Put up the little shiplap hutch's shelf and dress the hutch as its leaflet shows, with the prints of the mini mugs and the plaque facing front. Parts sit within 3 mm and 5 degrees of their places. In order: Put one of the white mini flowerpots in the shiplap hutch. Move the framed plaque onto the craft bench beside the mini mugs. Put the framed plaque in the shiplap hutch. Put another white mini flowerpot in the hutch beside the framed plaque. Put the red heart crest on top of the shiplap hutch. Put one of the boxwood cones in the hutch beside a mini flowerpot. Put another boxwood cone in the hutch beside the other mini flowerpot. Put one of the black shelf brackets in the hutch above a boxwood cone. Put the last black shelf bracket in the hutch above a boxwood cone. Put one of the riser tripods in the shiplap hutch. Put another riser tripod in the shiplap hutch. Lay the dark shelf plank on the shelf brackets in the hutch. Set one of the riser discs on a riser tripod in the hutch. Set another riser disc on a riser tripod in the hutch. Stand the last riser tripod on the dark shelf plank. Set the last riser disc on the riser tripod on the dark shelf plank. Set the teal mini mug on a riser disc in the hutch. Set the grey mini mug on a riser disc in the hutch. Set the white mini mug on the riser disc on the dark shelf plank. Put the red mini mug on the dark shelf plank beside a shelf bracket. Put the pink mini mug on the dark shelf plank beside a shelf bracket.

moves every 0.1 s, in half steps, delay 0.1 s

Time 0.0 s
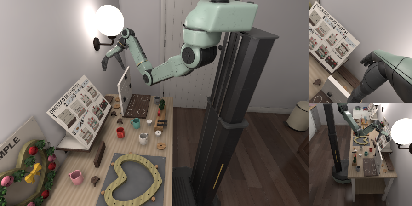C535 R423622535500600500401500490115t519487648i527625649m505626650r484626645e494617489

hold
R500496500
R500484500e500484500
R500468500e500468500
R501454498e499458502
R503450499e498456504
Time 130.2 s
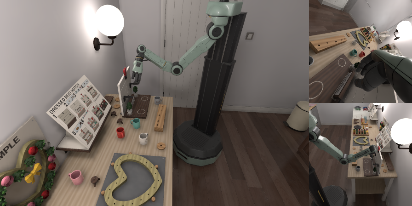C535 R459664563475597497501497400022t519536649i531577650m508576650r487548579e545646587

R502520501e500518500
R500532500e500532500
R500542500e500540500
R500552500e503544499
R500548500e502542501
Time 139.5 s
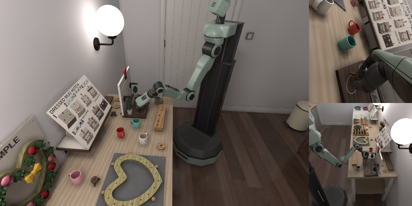C535 R469707524482591536410499457020t520529649i520582650m508554576r487551568e570694558

R499512526500506500500
R499512513
R500508504
hold
hold
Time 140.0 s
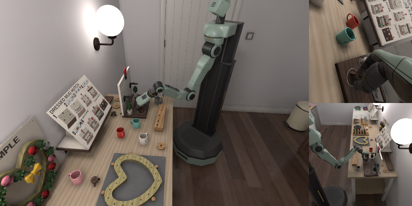C535 R469710528483591537409499459020t520529649i520582650m508554576r487551568e571695560

R498504499498500499500
R497510501498502499500
R499510502
R500508500499500502500
hold
Rt502513497r500501500
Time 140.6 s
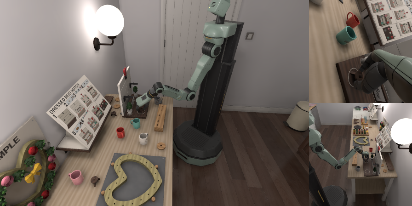C535 R468712528483592536408499460020t520529649i520582650m508554576r487551568e572695560

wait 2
Rt501506499i501494499
Rt499500500i500499500r500499500
Rt500499500i500501500
Rt500499500
Rt500499500i500501500
Rt500499500i500501500
Rt500495500i500505500m500500501r500500501
Ri499505500m500499506r500499506
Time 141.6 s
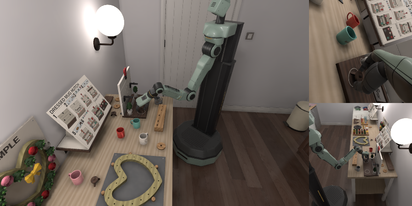C535 R468712528483592536409499460024t519526649i520584650m508554576r487551568e572695560

Rt500497500m500498509r500497507
Rm500498509r500498508
R500494500t500499500i500502500m500500507r500499506
R500486500i500502500m500501505r500500505
R500478500i500502500
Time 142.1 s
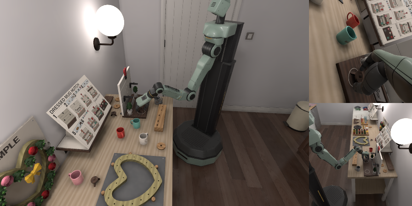C535 R468711528483592536409499460029t519522649i519589650m508552586r487548577e572695560

R500472500t500499500
R500476500
R500488500
hold
hold
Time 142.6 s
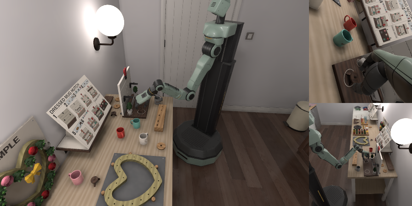C535 R468706528483592536409498460032t519521649i519591650m508553589r487548579e570694559

R501496498500494500500i500499500
R506490496500486500500
R516484490500476500500
R527480479500470500500
R542478464500466500500m499500501
